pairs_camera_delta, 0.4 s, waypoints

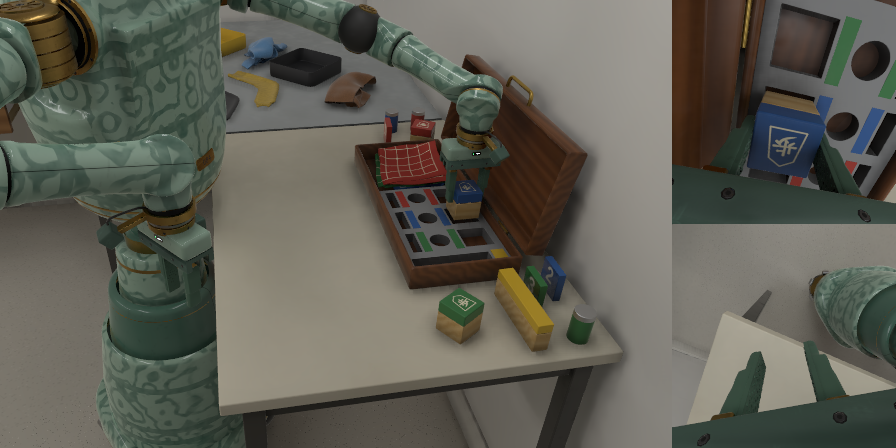R -226 97 907, -2 82 57, -75 -39 54, 40. L 265 -61 1269, -1 82 57, -98 9 -16, 54. Base. Camera 1537, 1 -83 -56

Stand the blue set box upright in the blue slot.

R: position x=+0 y=+0 z=+0 | L: position x=-1 y=+15 z=+9 grip=-10 | base forward=+0 left=+0 turn_left=+0.0
